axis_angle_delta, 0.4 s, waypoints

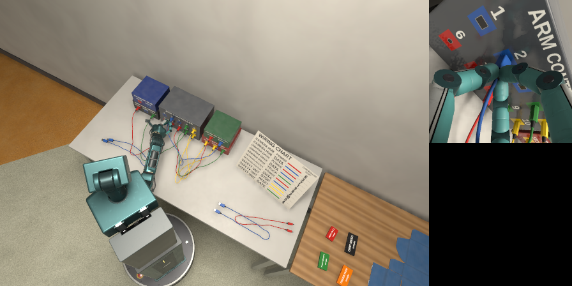R 507 -441 917, 41 -84 -35, -70 -54 47, 3, tips 0 -10 152, 6 3 150, -11 6 151. Base. Camera -364 -35 2449, 34 -33 -88, -58 -81 8

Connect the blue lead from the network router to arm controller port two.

position: 0.2 -0.2 0.0; rotation: -0.83 -0.51 0.24 0.8; gripper: 0.9; thumb: 0.0 -0.5 0.1; index: 0.7 0.4 0.3; middle: -0.2 0.1 0.1
base: 0.0 0.0 -0.1
